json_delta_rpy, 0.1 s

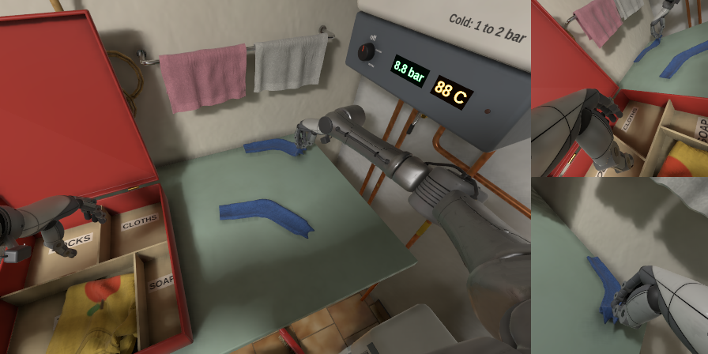R 823 -299 58, 17 9 -98, 83 52 19, 0, tips 19 50 131, 25 59 135, 6 61 135, -11 56 132. L 497 321 162, 5 -2 -100, -92 38 -6, 69, tips 12 -9 134, 25 -93 135, 7 -93 135, -11 -94 131. Base. Head -12 46. Camera 136 -15 647, 68 -14 -72, -20 -98 0

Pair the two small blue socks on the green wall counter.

{"right": {"position": {"x": -8.1, "y": 10.7, "z": 10.7}, "rotation": {"roll": 0.6, "pitch": -0.7, "yaw": 0.4}}, "left": {"position": {"x": -0.3, "y": -0.1, "z": 0.2}, "grip": 0.67}}
